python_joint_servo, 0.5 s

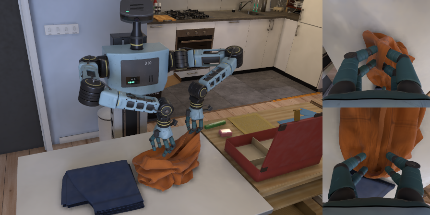R joints 91 14 -104 96 90 -76 55, 415 13 889, 0 0 -100, 89 45 -1, 41, tips 18 -29 131, 19 29 131, -19 29 131, -19 -29 131. L joints 114 62 -126 135 -93 72 70, 342 207 911, 0 0 -100, 100 0 0, 0, tips 19 8 128, 19 -3 127, -19 -5 128, -19 7 129. Torso joints 696. Base. Camera 1398 -405 1677, -82 34 -47, 36 93 4
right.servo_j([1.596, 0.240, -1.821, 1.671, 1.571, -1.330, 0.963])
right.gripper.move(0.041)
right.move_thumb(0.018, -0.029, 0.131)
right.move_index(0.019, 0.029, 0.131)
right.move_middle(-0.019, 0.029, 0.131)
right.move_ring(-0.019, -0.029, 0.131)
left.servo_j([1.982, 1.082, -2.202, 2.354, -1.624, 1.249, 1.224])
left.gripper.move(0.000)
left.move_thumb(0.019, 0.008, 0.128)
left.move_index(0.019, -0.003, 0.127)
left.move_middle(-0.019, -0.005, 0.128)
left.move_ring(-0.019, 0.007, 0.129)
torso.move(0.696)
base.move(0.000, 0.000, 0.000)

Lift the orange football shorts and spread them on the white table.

right.servo_j([1.536, 0.224, -1.857, 1.623, 1.521, -1.284, 1.103])
right.move_index(0.019, 0.028, 0.131)
left.servo_j([1.983, 1.082, -2.202, 2.354, -1.622, 1.250, 1.224])
left.move_thumb(0.018, -0.014, 0.115)
left.move_index(0.019, 0.027, 0.103)
left.move_middle(-0.019, 0.027, 0.103)
left.move_ring(-0.019, -0.027, 0.103)
